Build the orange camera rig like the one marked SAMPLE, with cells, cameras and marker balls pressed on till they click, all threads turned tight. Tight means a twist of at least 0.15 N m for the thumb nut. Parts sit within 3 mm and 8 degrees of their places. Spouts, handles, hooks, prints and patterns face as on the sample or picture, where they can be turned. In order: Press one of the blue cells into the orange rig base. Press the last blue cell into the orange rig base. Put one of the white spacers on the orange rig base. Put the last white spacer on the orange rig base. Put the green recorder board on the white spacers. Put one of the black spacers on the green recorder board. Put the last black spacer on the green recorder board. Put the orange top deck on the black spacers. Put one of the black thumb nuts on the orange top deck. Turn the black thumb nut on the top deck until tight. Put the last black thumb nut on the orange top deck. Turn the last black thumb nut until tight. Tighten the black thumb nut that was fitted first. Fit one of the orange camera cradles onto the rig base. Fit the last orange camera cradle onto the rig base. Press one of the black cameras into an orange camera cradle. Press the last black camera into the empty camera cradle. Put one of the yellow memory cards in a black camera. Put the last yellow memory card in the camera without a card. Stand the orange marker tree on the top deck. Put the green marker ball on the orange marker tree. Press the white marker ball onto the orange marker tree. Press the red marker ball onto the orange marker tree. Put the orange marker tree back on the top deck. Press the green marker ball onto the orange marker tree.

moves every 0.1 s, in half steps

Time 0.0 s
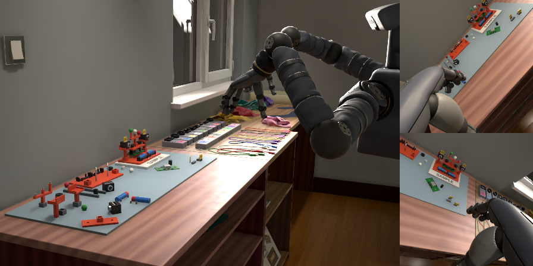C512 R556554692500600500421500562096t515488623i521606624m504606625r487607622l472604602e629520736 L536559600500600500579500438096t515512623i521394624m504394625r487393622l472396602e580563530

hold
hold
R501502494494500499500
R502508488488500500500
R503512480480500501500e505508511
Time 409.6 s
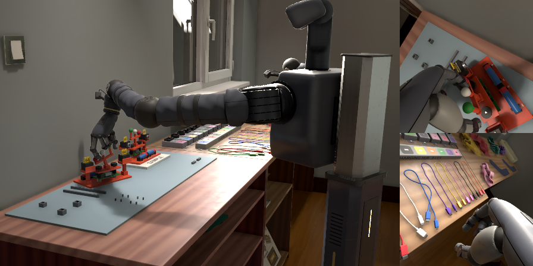C512 R595586798508600502490499600013t515527624i515566626m507544574r490540566l478539560e659565733 L419609671522594525564467569056t515484625i520414625m509412626r490460566l479461560e464563607

Lt500504499i496494499m504496500
Lt500506499i497494499m504497500
Li498494500m503498501
L492518497t500503500i499495500m503499500
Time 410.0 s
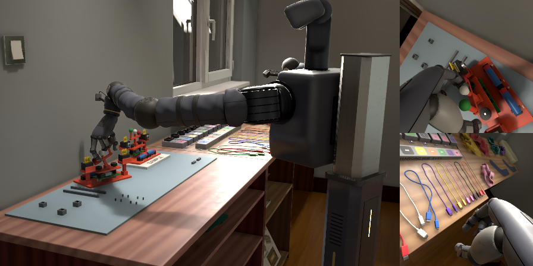C512 R595586798508600502490499600013t515527624i515566626m507544574r490540566l478539560e658564733 L419609672521595524564468569060t515488624i519414625m509412626r490460566l479461560e464563607

Lm502500500
L494518497505500495500i500495499m502500499
L493526495509500489500m501500499
L491532495512500485500i501493500m501500500
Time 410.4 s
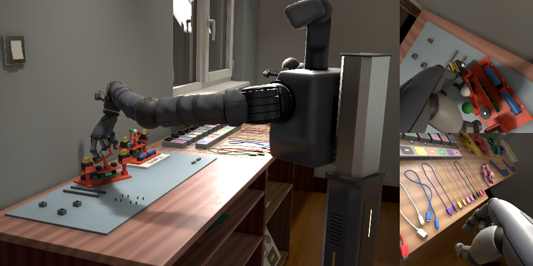C512 R595586798508600502490499600013t515527624i515566626m507544574r490540566l478539560e658564733 L419609672522594527564465569058t515490624i520418625m508416625r490460566l479461560e464563606

Li502492500m501499501
Li502489500m500499501
Li502486500
Li503482500m500498500
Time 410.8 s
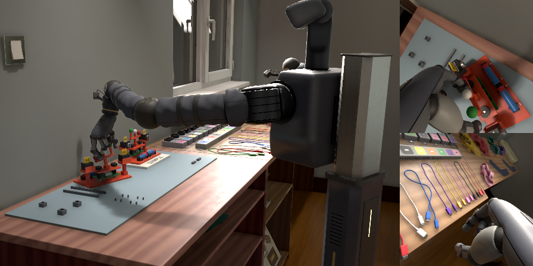C512 R595586797508600502490499600013t515527624i515566626m507544574r490540566l478539560e659564733 L419608672524593529563462568053t515490624i521426625m507417626r490460566l479461560e463563606

Li504479500
Li505477499m500497500
Li504475499
L491538493499500494500i504473498
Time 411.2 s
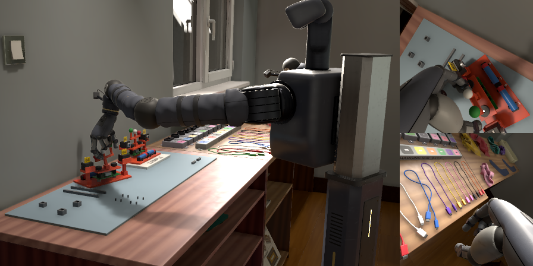C512 R595586797508600502490499600013t515527624i515566626m507544574r490540566l478539560e659564733 L419608672524593529563462567053t515489624i523427625m507416626r490460566l479461560e463563606

L491538495492500501500i505471498
L493538495489498505500i505470498
Li505467498m500499500
L489534493499500496500i505466497
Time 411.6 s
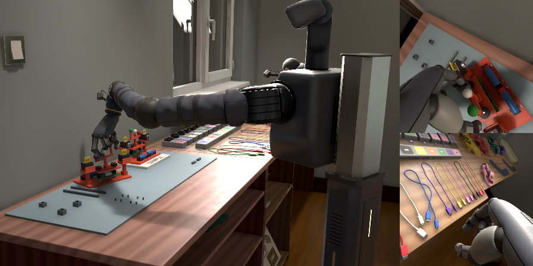C512 R595586798508600502490499600013t515527624i515566626m507544574r490540566l478539560e659564733 L419609672519595524565469569054t515489624i523426624m507415626r490460566l479461560e464563607

L489534491499500494500i505464496
Li505463496
Li505462495m500501500
Li504462494
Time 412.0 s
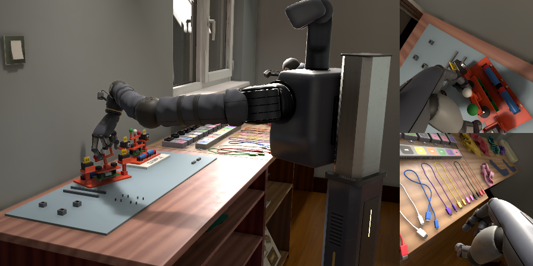C512 R595586798508600502490499600013t515527624i515566626m507544574r490540566l478539560e659564733 L420608673519595524566469569056t515489624i524423625m506415626r490460566l479461560e464563608

Li504462494
L487536488m500502499
L488522486501498492500
L486502486504498488500i503465494
